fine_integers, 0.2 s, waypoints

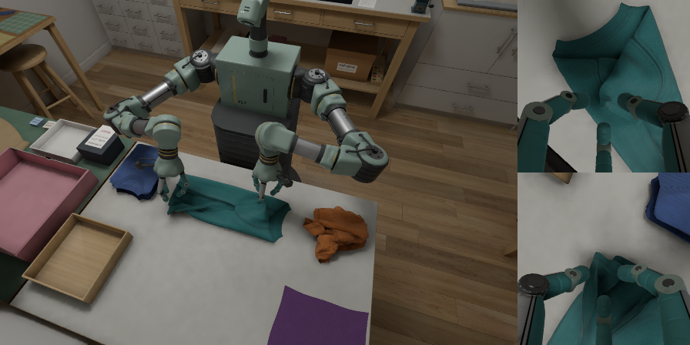R 513 -171 69, 42 0 -91, -91 1 -42, 38, tips 0 -27 146, 23 13 147, -23 14 146. L 417 143 76, 21 -1 -98, 98 -1 21, 37, tips 0 27 147, 23 -13 147, -23 -13 147. Base. Camera 885 267 863, -56 -17 -81, -29 96 0
51281,-17102,6942,-19756,19882,-4389,3761,0,-2678,14615,2326,1317,14658,-2314,1374,14619,41717,14295,7632,21152,21018,2169,3747,0,2664,14656,2343,-1326,14668,-2312,-1324,14681,0,0,0

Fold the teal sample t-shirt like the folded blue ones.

51645,-17033,6883,-19923,20052,-4120,3773,0,-2647,14614,2343,1314,14653,-2288,1360,14612,41738,14306,7608,21149,21016,2184,3740,0,2598,14654,2344,-1314,14662,-2295,-1338,14675,-9,19,0
